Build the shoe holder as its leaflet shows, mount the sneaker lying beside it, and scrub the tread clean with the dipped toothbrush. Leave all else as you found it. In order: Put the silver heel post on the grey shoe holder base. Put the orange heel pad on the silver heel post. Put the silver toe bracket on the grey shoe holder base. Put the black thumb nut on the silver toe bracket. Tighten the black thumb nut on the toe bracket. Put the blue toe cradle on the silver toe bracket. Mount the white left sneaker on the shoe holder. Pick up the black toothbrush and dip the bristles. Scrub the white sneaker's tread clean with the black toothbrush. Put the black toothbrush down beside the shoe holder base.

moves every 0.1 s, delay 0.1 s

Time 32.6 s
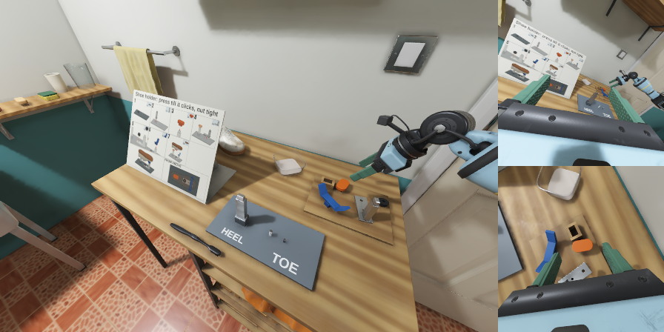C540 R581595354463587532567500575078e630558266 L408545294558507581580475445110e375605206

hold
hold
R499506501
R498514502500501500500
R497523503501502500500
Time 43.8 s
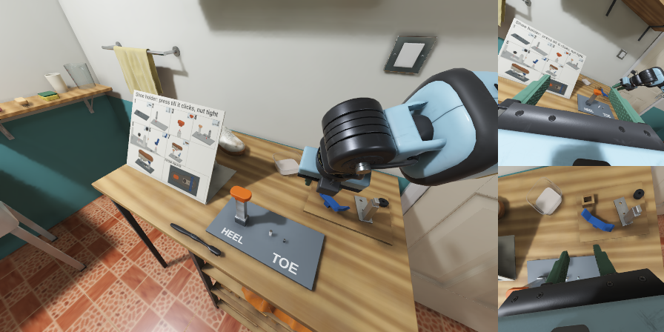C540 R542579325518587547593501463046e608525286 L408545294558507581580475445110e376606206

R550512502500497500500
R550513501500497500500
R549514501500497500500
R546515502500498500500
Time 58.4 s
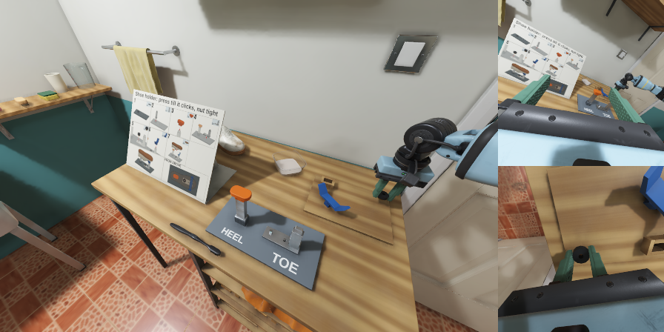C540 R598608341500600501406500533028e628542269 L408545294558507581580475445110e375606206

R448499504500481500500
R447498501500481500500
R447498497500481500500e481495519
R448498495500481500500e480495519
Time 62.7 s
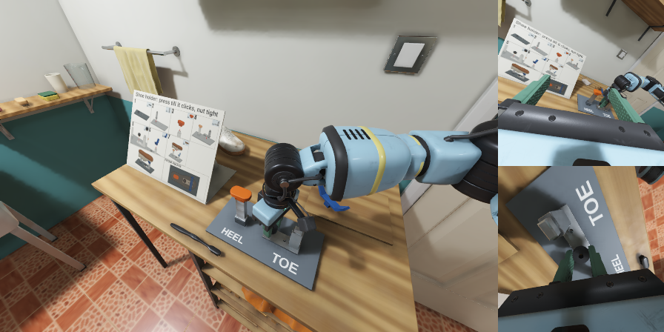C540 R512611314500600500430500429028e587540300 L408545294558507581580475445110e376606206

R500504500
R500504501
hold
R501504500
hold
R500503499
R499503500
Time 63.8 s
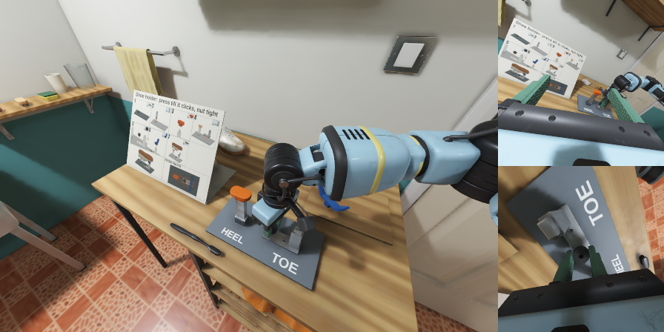C540 R512611314500600500430500429028e587540300 L408545294558507581580475445110e376606206

R500504502500499500500
R501504501
R502503501
R503503500
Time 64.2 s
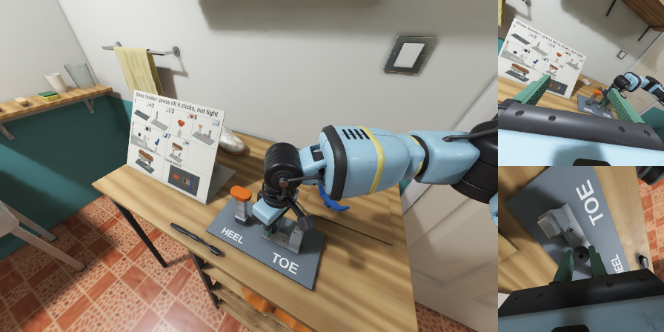C540 R512611315500600500431500428028e587540300 L408545294558507581580475445110e376606206

R503504500
R504504499
hold
R502504498
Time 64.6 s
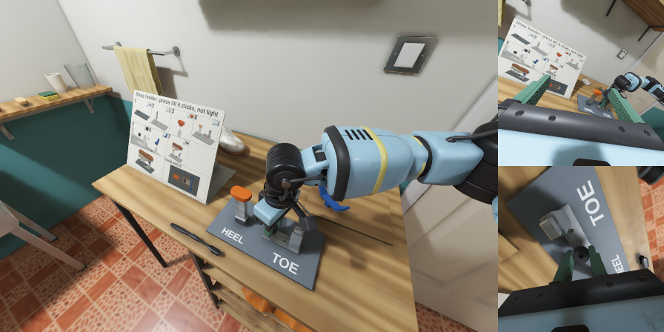C540 R513611314499600501431500428028e588540300 L408545294558507581580475445110e376606206

R501504497
hold
R499504497
R498504497
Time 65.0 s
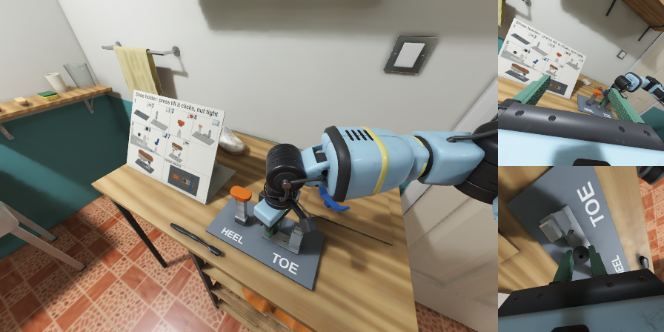C540 R512611314499600501430500428028e588540299 L408545294558507581580475445110e376606206

R497504497
R497504498499500500500
R497504500
R497503501
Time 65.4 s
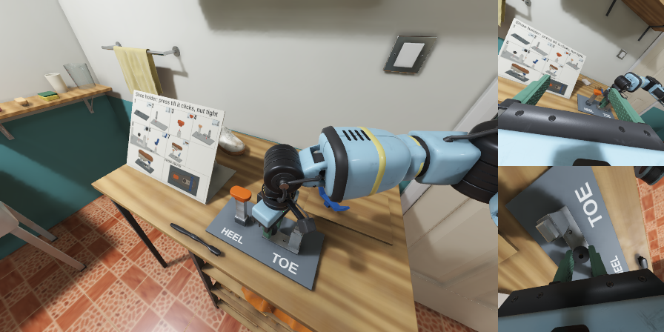C540 R512611314500600501430501428028e587540300 L408545294558507581580475445110e376606206

R498503502
R499504503
R500504504
R501503503
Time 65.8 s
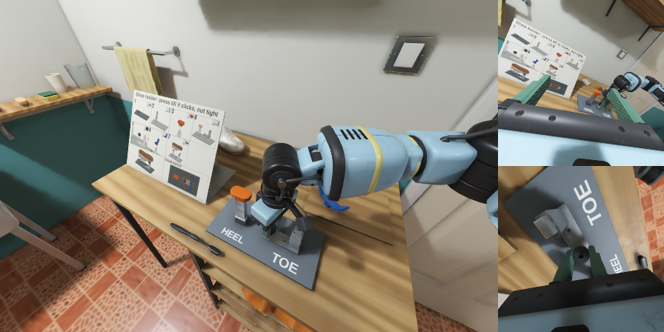C540 R511611314500600500430500428028e586541300 L408545294558507581580475445110e376606206

R502503503
R501503502
R501503501
R500504500
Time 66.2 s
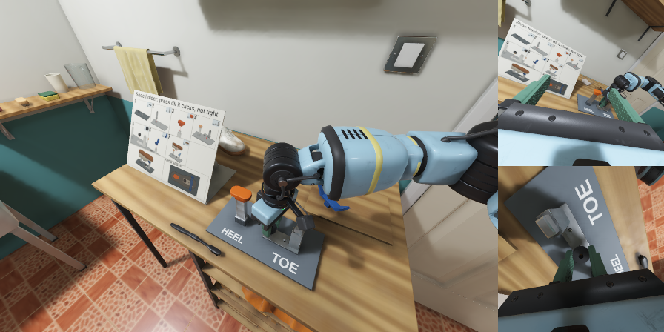C540 R511611314500600500430500428028e586541300 L408545294558507581580475445110e376606206

hold
R500503501
hold
R500502500
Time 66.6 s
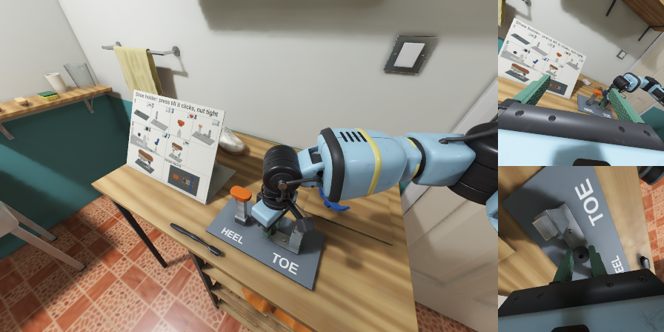C540 R511612314500600500430500428028e586541300 L408545294558507581580475445110e376606206

R500503500
R500503500
R500503500
R500503500
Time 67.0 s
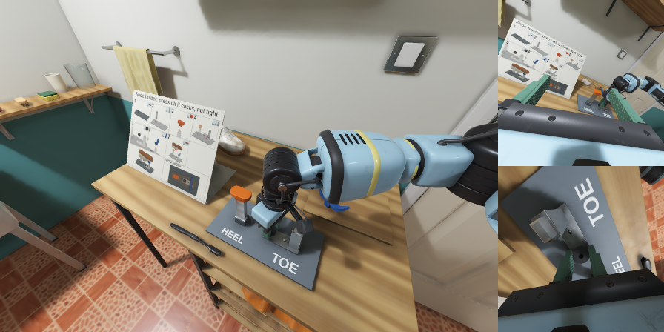C540 R511613314500600500430500428028e586542300 L408545294558507581580475445110e376606206

R500503501
R500504500
R500505500499500500500
hold
R501504500
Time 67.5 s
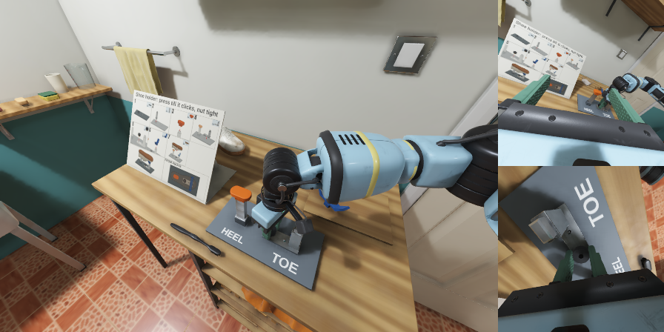C540 R512614314500600500430500428028e586542300 L408545294558507581580475445110e376606206

hold
R501504500499500499500
hold
R501503500
R500500500500500500500
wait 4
R500501500500511500500
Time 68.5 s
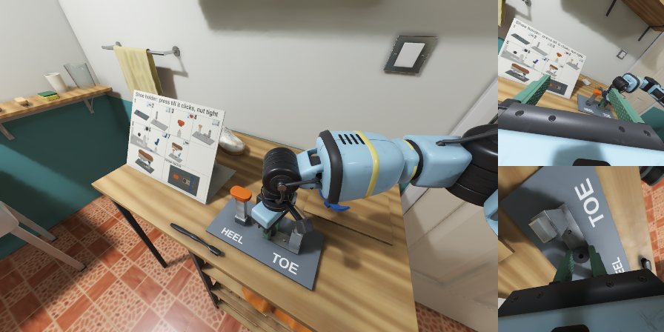C540 R512613314500600499431500428028e586542300 L408545294558507581580475445110e376606206

R500502500500524500500
R500502500499538500500
R500502500499548500500
R500502500499553500500e500499500
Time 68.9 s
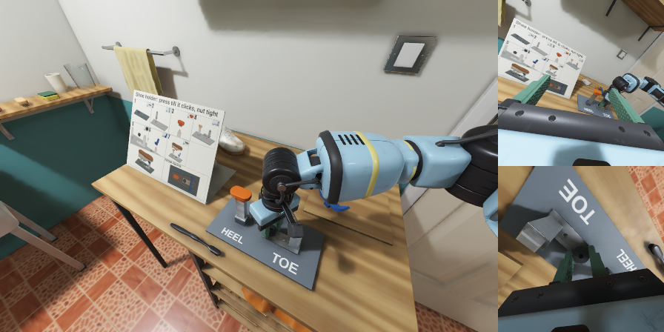C540 R511614314500600499411500455028e586543300 L408545294558507581580475445110e376606206

R500502500499554500500
R500502500499554500500
R500502500500554500500
R500502500500554500500e500499500
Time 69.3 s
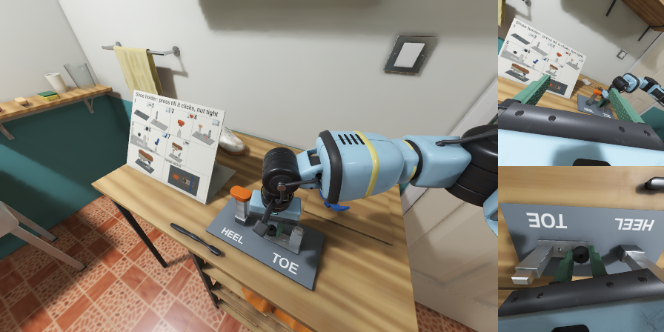C540 R511614314500600499405500532028e586542300 L408545294558507581580475445110e376606206

R500502500499554500500
R500502500499554500500
R500502500499555500500
R500502500499555500500e500499500
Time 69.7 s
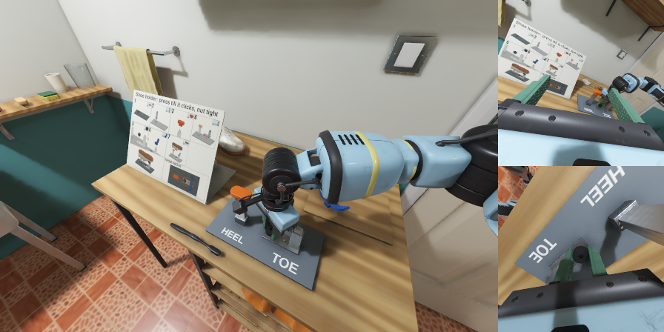C540 R511614314500600500457500590028e586542300 L408545294558507581580475445110e376606206

R500502500499554500500
R500502500499554500500
R500502500499554500500
R500502500499554500500e500499500
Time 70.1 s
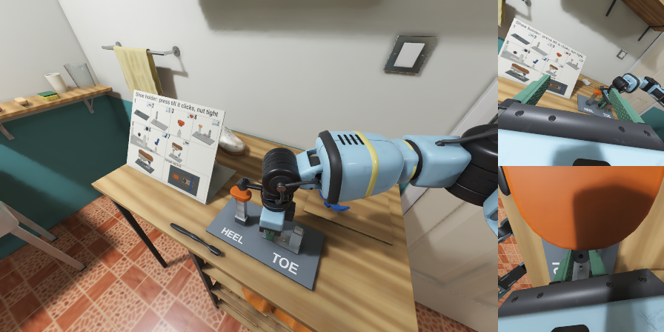C540 R511614314501600500535500593028e586542300 L408545294558507581580475445110e376606206

R500502500499554501500
R500502500499554501500
R500502500499554500500
R500502500499554500500e500499500
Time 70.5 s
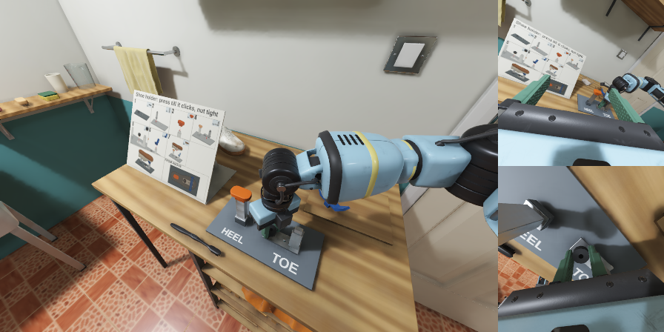C540 R512614314501600500592499539028e586542300 L408545294558507581580475445110e376606206

R500502500499554501500
R500502500499555500500
R500502500499554500500
R500502500500554500500e500499500
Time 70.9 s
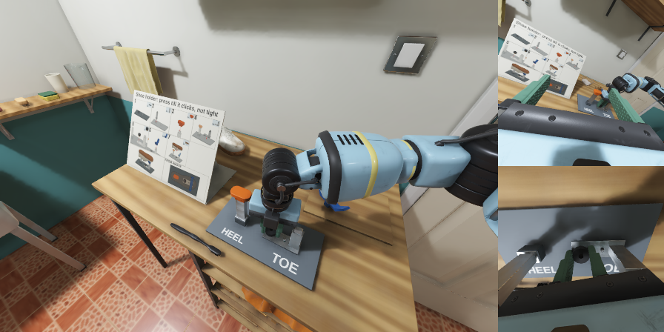C540 R512614314501600499592499461028e586542300 L408545294558507581580475445110e376606206

R500502500500553500500
R500502500499543500500
R500502500499531500500
R500502500500517500500
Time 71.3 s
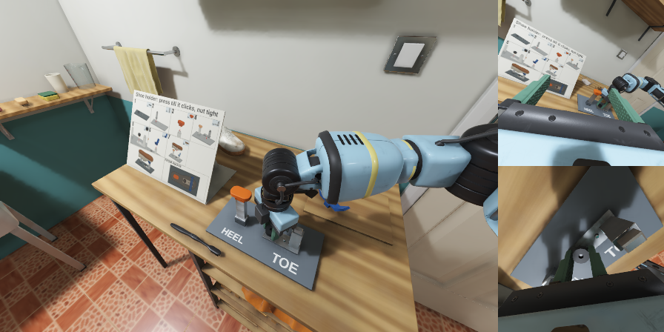C540 R512614314501600499542499409028e586542300 L408545294558507581580475445110e376606206

hold
hold
R500500500
hold
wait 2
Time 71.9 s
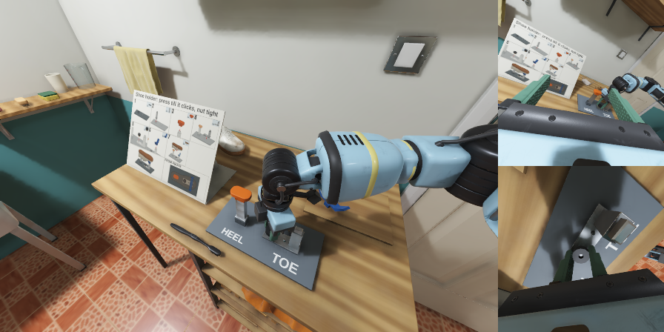C540 R512614314501600500528499404028e586542300 L408545294558507581580475445110e376606206

R500500500500500500510
hold
hold
hold
R500500500500499500500
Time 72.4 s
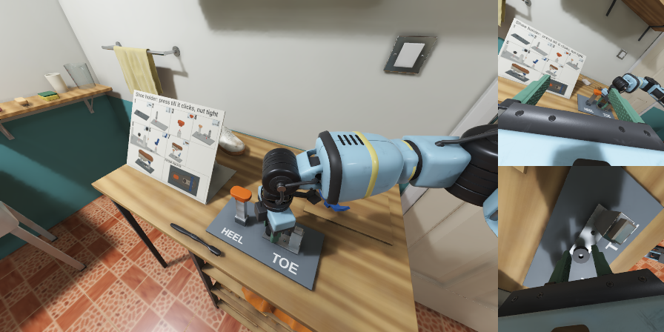C540 R512614314501600500528499404038e586542300 L408545294558507581580475445110e376606206

R500501500500491500500
R500502500500480500500
R500501500500466500500
R500500500500454500500
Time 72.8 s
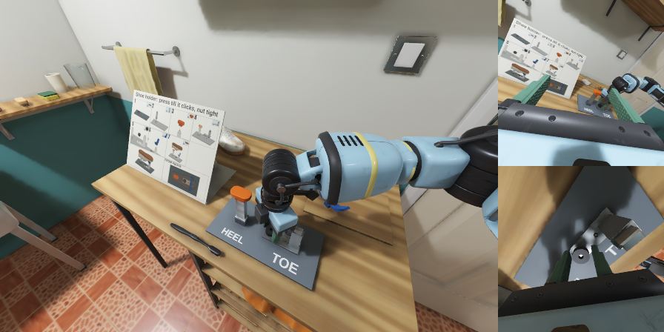C540 R512614314501600500547499412038e586543300 L408545294558507581580475445110e376606206

R500500500500448500500e500499500
R500501500500447500500
R500500500500446500500
R500500500500446500500e500499500
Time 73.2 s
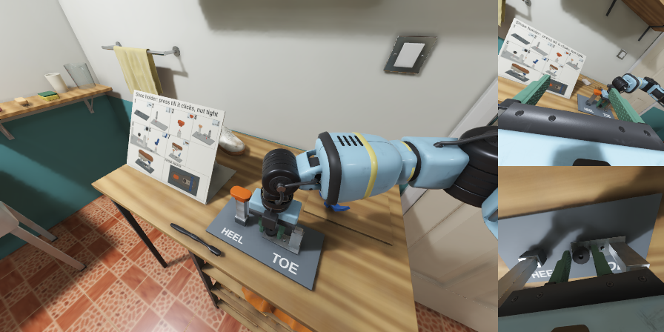C540 R512614314501600499595499470038e586543300 L408545294558507581580475445110e376606206

R500500500500447501500
R500500500501446501500
R500500500501446500500e500499500
R500500500500446500500
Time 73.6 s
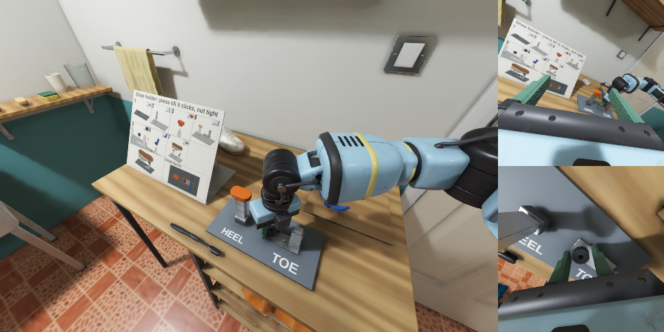C540 R512614314500600500587500548038e586543300 L408545294558507581580475445110e376606206

R500500500500447500500
R500500500500447500500e500499500
R500500500500447500500
R500500500501446500500
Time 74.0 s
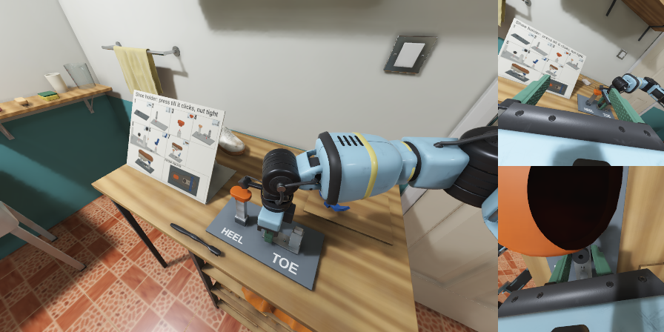C540 R511614314500600499526501597038e586543300 L408545294558507581580475445110e376606206

R500500500501446501500e500500500
R500500500500447500500
R500500500500447500500
R500500500500447500500e499499500
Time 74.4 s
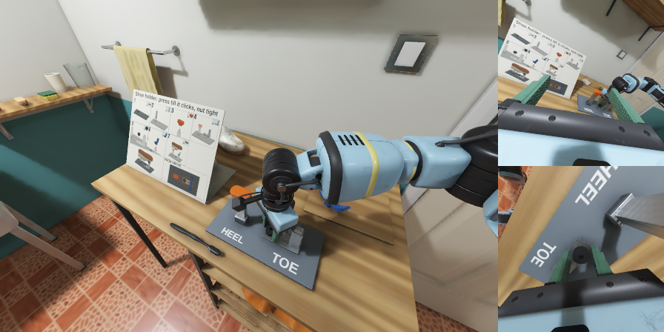C540 R512614314500600499449501586038e586543300 L408545294558507581580475445110e375605206

R500500500500446500500
R500500500500446500500
R500501500500446500500e500499500
R500500501500447500500
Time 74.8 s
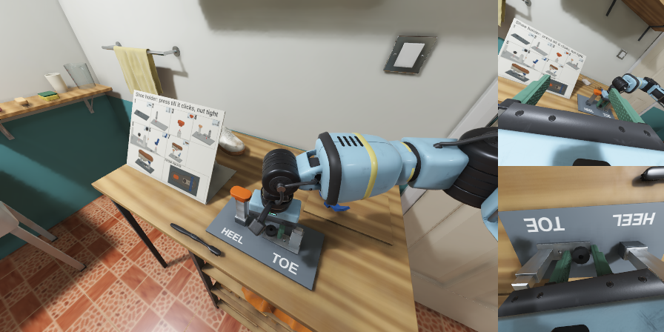C540 R512614314500600499402501522038e586543300 L408545294558507581580475445110e376606206

R500499500501447500500
R500500500500447500500
R500500500500455500500e500499500
R500500500500466500500
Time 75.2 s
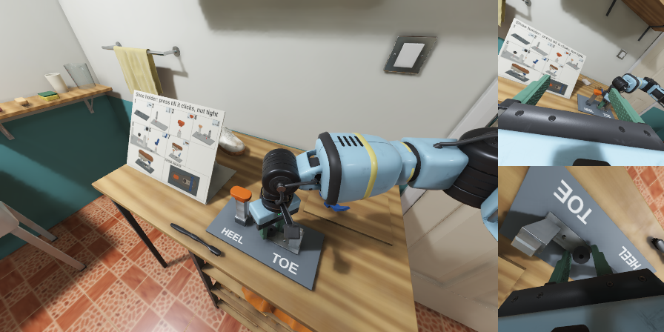C540 R512614314501600499415500447038e586544300 L408545294558507581580475445110e376606206

R500500500500481500500
hold
R500500500500499500500
R500500500500500500462
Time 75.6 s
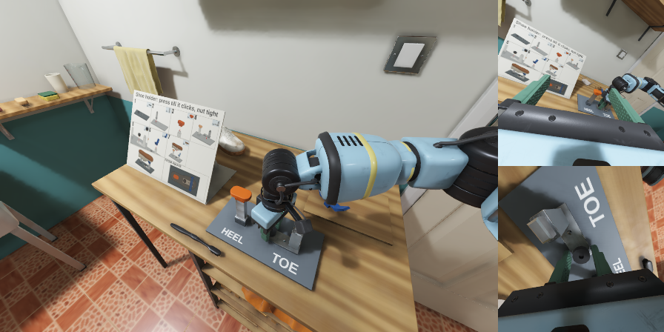C540 R512614314500600499431500428038e586543300 L408545294558507581580475445110e376606206

hold
hold
hold
R500500500500501500500
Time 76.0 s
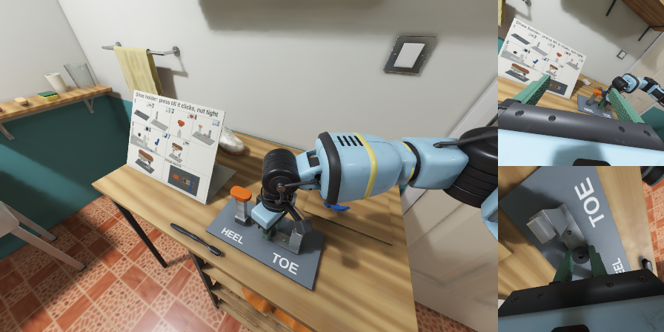C540 R511614314500600499431500428028e586543300 L408545294558507581580475445110e376606206

R500500500500509500500
R500500500500520500500
R500500500500535500500
R500500500500547500500e500498500
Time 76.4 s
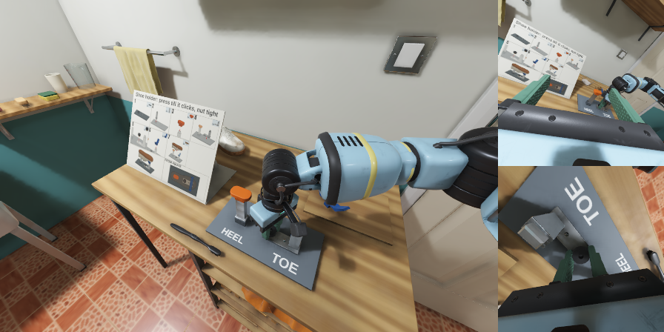C540 R511614314500600499417500444028e586543300 L408545294558507581580475445110e376606206

R500500500500552500500
R500500500500553500500
R500500500499553500500e500499500
R500500500499554500500
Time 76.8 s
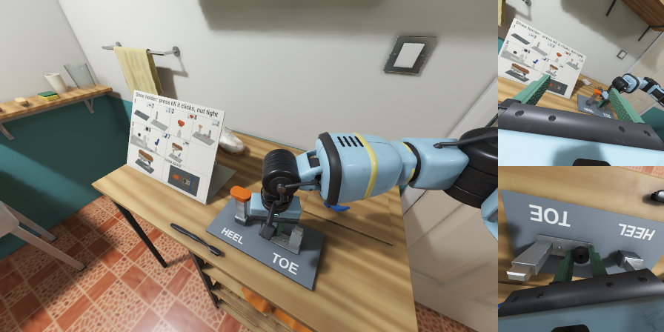C540 R511614314500600499402500518028e586543300 L408545294558507581580475445110e376606206

R500500500500554500500
R500500500500554500500
R500500500499554500500e500499500
R500500500499554500500
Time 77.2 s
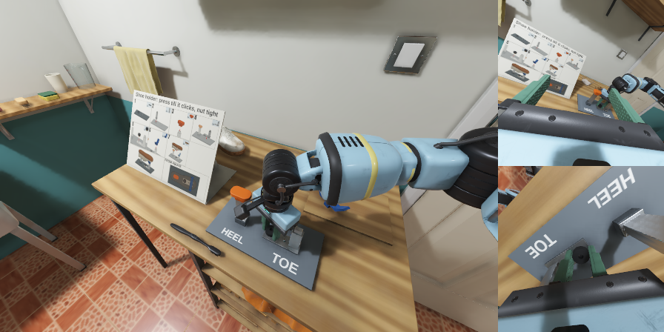C540 R512614314500600500445500584028e586543300 L408545294558507581580475445110e376606206

R500500500499553500500
R500500500499553500500
R500500500499554500500e500499500
R500500500499554500500
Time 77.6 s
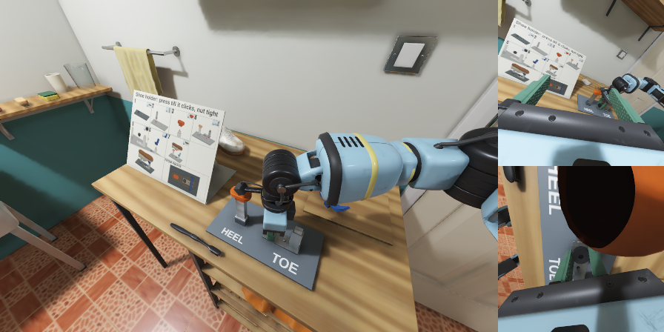C540 R512614314500600500522500598028e586543300 L408545294558507581580475445110e376606206

R500500500499554500500
R500500500499554500500e500499500
R500500501499553501500
R500500501499554501500
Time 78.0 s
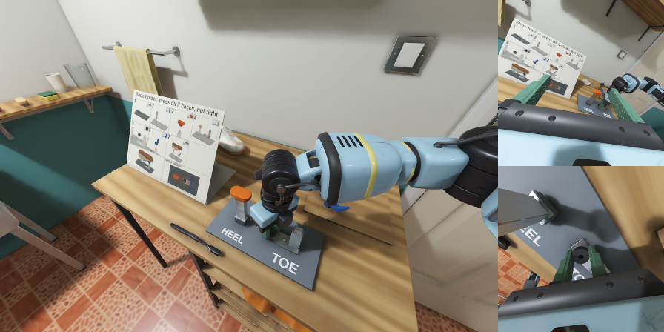C540 R512615314501600500586499552028e586543300 L408545294558507581580475445110e376606206

R500500501499554501500
R500500501500553500500e500498500
R500500501500554500500
R500500501500554500500
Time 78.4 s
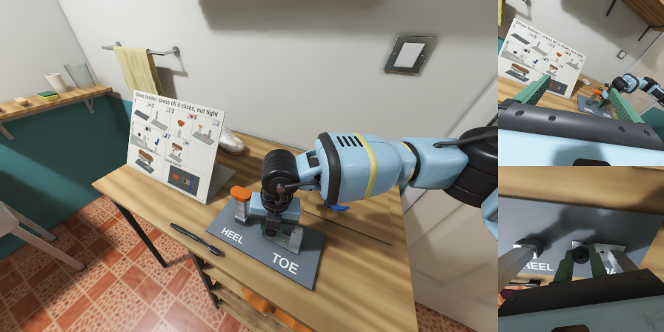C540 R511615314501600499597499474028e586543300 L408545294558507581580475445110e376606206

R500500501500554500500
R500500501500553500500e500498500
R500500501500545500500
R500500501500533500500
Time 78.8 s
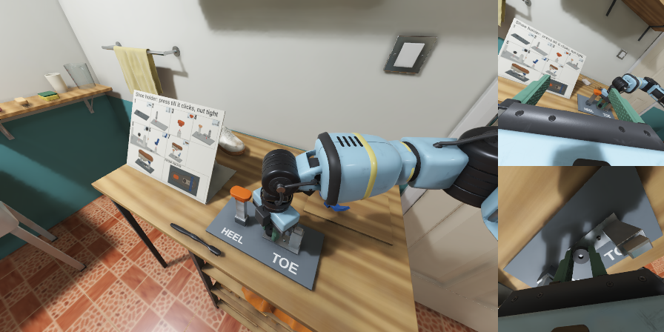C540 R511614314501600500550499413028e586543300 L408545294558507581580475445110e376606206

R500500500500519500500
hold
hold
R500500500500500500510
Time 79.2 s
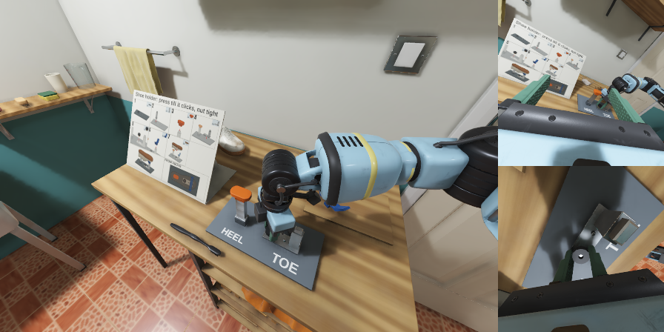C540 R511614314501600500528499404028e586543300 L408545294558507581580475445110e376606206

hold
hold
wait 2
R500500500500491500500
R500500500500479500500
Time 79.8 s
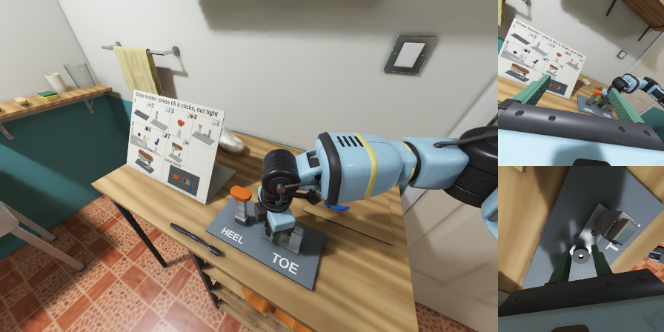C540 R511614314501600500528500404038e586543300 L408545294558507581580475445110e376606206

R500500500500466500500
R500500500500454500500e500499500
R500500500500448500500
R500500500500447500500
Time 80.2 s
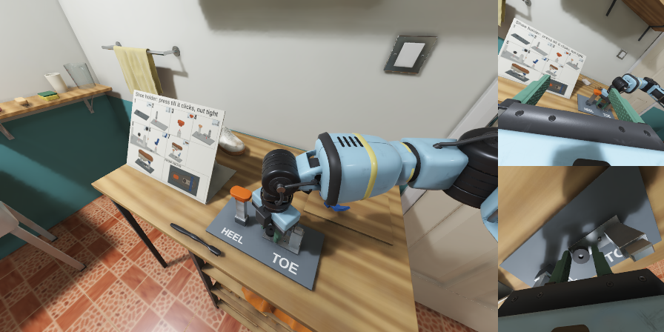C540 R511614314501600499569499428038e586543300 L408545294558507581580475445110e376606206

R500500500500446500500e499497500
R500500501500446501500
R500500501500446501500
R501501500501447500500
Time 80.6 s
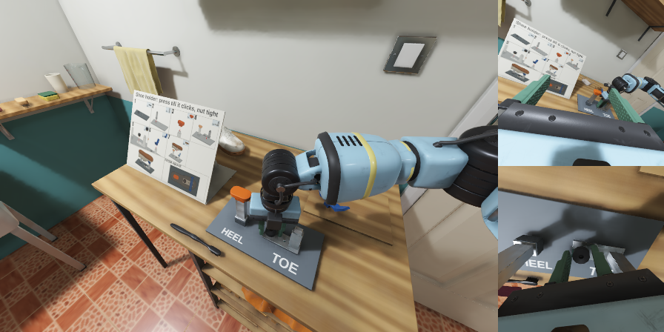C540 R511615314500600499600500500038e586543300 L408545294558507581580475445110e376606206

R500500500501447500500e500498500
R500500500500446500500
R500500500500446500500
R500500500500446500500
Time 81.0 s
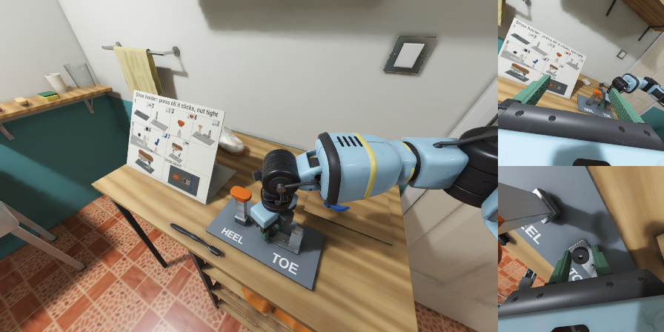C540 R512615314500600499569500572038e586543300 L408545294558507581580475445110e376606206

R500500500500446500500e500498500
R500500500501447501500
R500500500501447501500
R500500500500446500500
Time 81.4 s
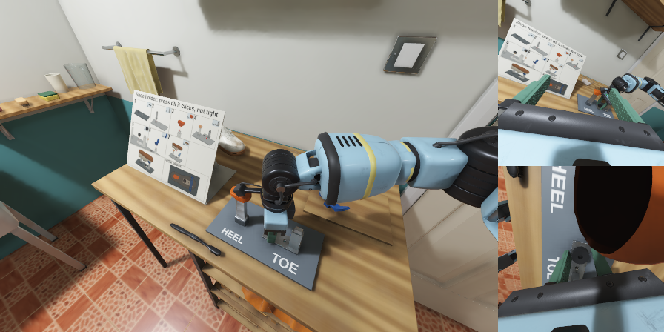C540 R512615314500600499496501600038e586543300 L408545294558507581580475445110e376606206

R500500500500446500500e500497500
R500500500500446500500
R500500500501446500500
R500500500500446500500
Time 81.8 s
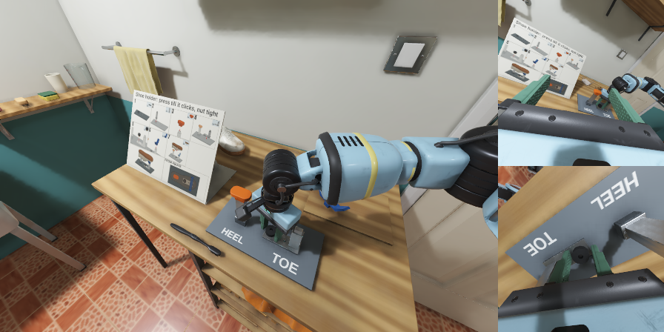C540 R512615314500600499425501566038e586543300 L408545294558507581580475445110e376606206

R500500500500446500500e500499500
R500500500500447500500
R500500500501447500500
R500500500501447500500
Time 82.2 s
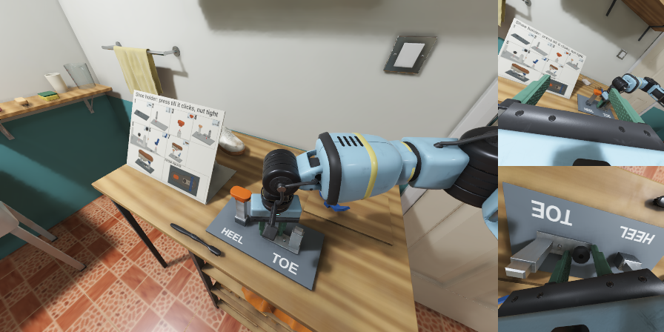C540 R512615314500600499400500492038e586543300 L408545294558507581580475445110e376606206

R500500500500455500500e500498500
R500500500500467500500
R500500500500481500500
R500500500500493500500
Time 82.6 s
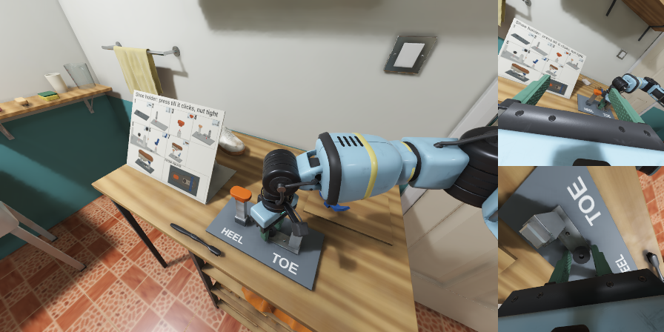C540 R512615314500600499426500432038e586543300 L408545294558507581580475445110e376606206

hold
R500500500500500500462
hold
hold
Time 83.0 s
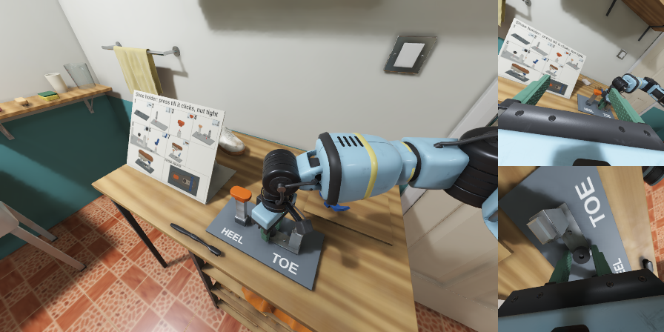C540 R512615314500600499431500428031e586543300 L408545294558507581580475445110e376606206

hold
R500500500500501500500
R500500500500510500500
R500500500500521500500
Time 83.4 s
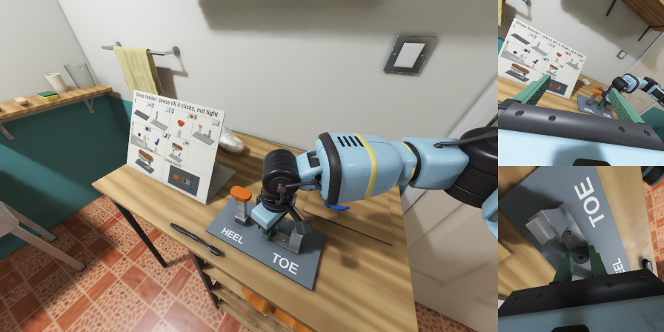C540 R511615314500600499429499429028e586543300 L408545294558507581580475445110e376606206

R500500500500534500500
R500500500500546500500e500498500
R500500500499552500500
R500500500499554500500
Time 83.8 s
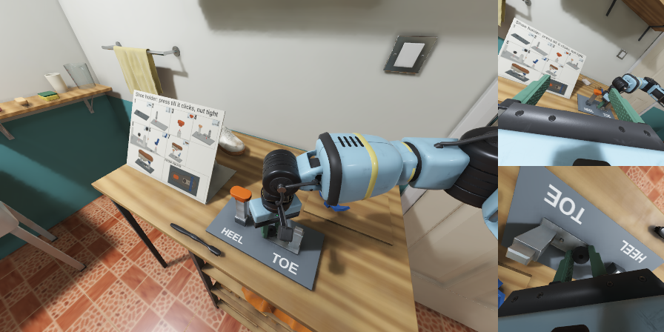C540 R511615314500600500402500478028e586543300 L408545294558507581580475445110e376606206

R500500500499554500500
R500500500499553500500e499497500
R500500500499553500500
R500500500499554500500
